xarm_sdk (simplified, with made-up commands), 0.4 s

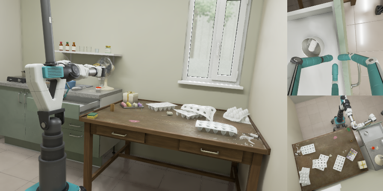R 438 -538 123, 5 -20 -98, 55 82 -14, 15, tips 0 -13 199, 12 7 199, -12 7 198. Base. Camera -987 913 509, 39 -91 -17, -91 -40 7
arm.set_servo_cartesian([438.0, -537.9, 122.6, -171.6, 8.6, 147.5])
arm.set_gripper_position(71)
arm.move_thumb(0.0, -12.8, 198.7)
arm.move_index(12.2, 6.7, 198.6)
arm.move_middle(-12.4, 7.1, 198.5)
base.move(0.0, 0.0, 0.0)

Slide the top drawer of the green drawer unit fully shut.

arm.set_servo_cartesian([436.4, -480.5, 51.9, -160.4, 17.0, 153.9])
arm.set_gripper_position(75)
arm.move_thumb(0.0, -13.9, 199.2)
arm.move_index(12.8, 7.3, 199.1)
arm.move_middle(-12.1, 7.0, 199.0)
base.move(-0.1, 0.0, 0.0)
